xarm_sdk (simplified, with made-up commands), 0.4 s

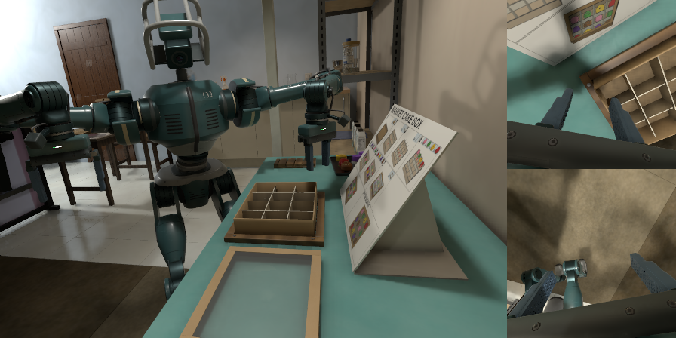R 397 -338 163, 0 0 -100, -1 -100 0, 110. L 412 301 109, 0 -2 -100, 22 -98 2, 54. Base. Camera 1153 -169 373, -90 32 -29, 36 93 -9
right.set_servo_cartesian([397.1, -338.1, 162.7, -179.9, -0.1, -0.5])
right.set_gripper_position(850)
left.set_servo_cartesian([412.2, 300.8, 109.0, 179.1, 0.1, 12.7])
left.set_gripper_position(416)
base.move(0.0, 0.0, 0.0)

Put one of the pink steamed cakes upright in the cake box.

right.set_servo_cartesian([397.2, -338.2, 163.4, -180.0, -0.1, -0.5])
left.set_servo_cartesian([402.3, 406.6, 109.5, 180.0, -0.1, 15.9])
base.move(0.1, -0.2, 0.0)
